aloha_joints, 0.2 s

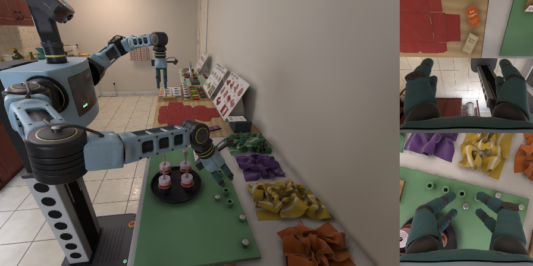R joints 83 58 -92 90 -104 54 -69, 615 -290 994, 48 13 -87, 25 -97 -1, 35, tips 19 -26 131, 19 25 131, -19 26 131, -19 -26 131. L joints 143 69 -124 114 113 -98 131, 402 304 1170, 0 0 -100, 0 -100 0, 112, tips 19 66 131, 19 -66 131, -19 -66 131, -19 66 131. Torso joints 763. Base. Camera 455 -787 1444, 13 87 -48, 99 -14 2
[2.499, 1.196, -2.169, 1.988, 1.965, -1.704, 2.292, 1.00, 0.019, 0.066, 0.131, 0.019, -0.066, 0.131, -0.019, -0.066, 0.131, -0.019, 0.066, 0.131, 1.453, 1.017, -1.610, 1.568, -1.807, 0.938, -1.199, 0.31, 0.019, -0.026, 0.131, 0.019, 0.025, 0.131, -0.019, 0.026, 0.131, -0.019, -0.026, 0.131, 0.763, 0.000, 0.000, 0.000]

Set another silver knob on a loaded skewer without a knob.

[2.501, 1.193, -2.167, 1.984, 1.969, -1.708, 2.291, 1.00, 0.019, 0.066, 0.131, 0.019, -0.066, 0.131, -0.019, -0.066, 0.131, -0.019, 0.066, 0.131, 1.404, 0.941, -1.618, 1.286, -1.678, 0.847, -1.442, 0.31, 0.019, -0.025, 0.131, 0.019, 0.025, 0.131, -0.019, 0.026, 0.131, -0.019, -0.026, 0.131, 0.761, 0.000, 0.000, 0.000]
